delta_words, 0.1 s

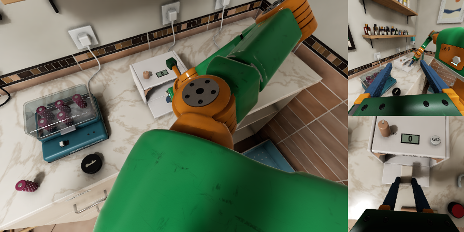R -1 527 364, -21 89 40, 90 1 43, 33. L -307 247 -44, 48 7 88, 87 -13 -47, 80. Camera 1399, 0 88 48, 100 0 0

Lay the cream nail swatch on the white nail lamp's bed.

R left 6 down 7 away 14 close 9 L right 1 near 1 tipaway 0
